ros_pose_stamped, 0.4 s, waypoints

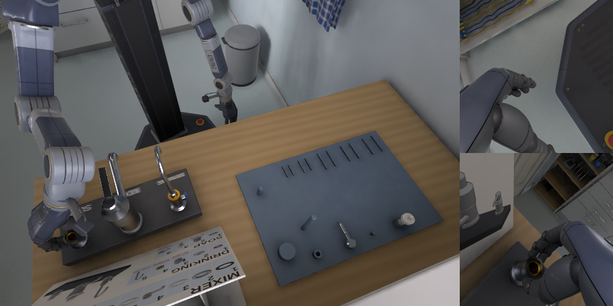R 480 -426 885, 1 0 -100, 0 -100 0, 26, tips 15 26 124, 23 68 125, 6 67 125, -10 43 57, -22 42 52. L 82 240 435, -49 0 -87, -87 0 49, 96, tips 15 12 123, 21 -106 124, 4 -106 125, -13 -107 122, -28 -104 102. Base. Camera 803 -199 1505, -42 28 -86, 57 82 0
right_pose: {position: {x: 0.4802, y: -0.4263, z: 0.8847}, orientation: {x: -1.000, y: 0.002, z: -0.007, w: 0.002}}
right_gripper: {position: 0.0264}
right_thumb: {thumb_x: 0.0153, thumb_y: 0.0259, thumb_z: 0.1243}
right_index: {index_x: 0.0235, index_y: 0.0675, index_z: 0.1252}
right_middle: {middle_x: 0.0063, middle_y: 0.0670, middle_z: 0.1249}
right_ring: {ring_x: -0.0099, ring_y: 0.0429, ring_z: 0.0567}
right_little: {little_x: -0.0220, little_y: 0.0416, little_z: 0.0515}
left_pose: {position: {x: 0.0824, y: 0.2396, z: 0.4353}, orientation: {x: 0.684, y: -0.684, z: -0.179, w: 0.178}}
left_gripper: {position: 0.0960}
left_thumb: {thumb_x: 0.0150, thumb_y: 0.0120, thumb_z: 0.1231}
left_index: {index_x: 0.0211, index_y: -0.1057, index_z: 0.1242}
left_middle: {middle_x: 0.0040, middle_y: -0.1062, middle_z: 0.1253}
left_ring: {ring_x: -0.0126, ring_y: -0.1069, ring_z: 0.1215}
left_little: {little_x: -0.0282, little_y: -0.1044, little_z: 0.1022}
base: {forward: 0.0000, left: 0.0000, turn_left: 0.000}

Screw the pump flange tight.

right_pose: {position: {x: 0.4808, y: -0.4261, z: 0.8856}, orientation: {x: -1.000, y: 0.001, z: -0.003, w: -0.001}}
right_gripper: {position: 0.0121}
right_thumb: {thumb_x: 0.0165, thumb_y: 0.0280, thumb_z: 0.1242}
right_index: {index_x: 0.0235, index_y: 0.0666, index_z: 0.1252}
right_middle: {middle_x: 0.0063, middle_y: 0.0660, middle_z: 0.1249}
right_ring: {ring_x: -0.0099, ring_y: 0.0430, ring_z: 0.0569}
right_little: {little_x: -0.0217, little_y: 0.0416, little_z: 0.0517}
left_pose: {position: {x: 0.0821, y: 0.2392, z: 0.4356}, orientation: {x: 0.684, y: -0.685, z: -0.177, w: 0.177}}
base: {forward: 0.0002, left: 0.0007, turn_left: 0.000}
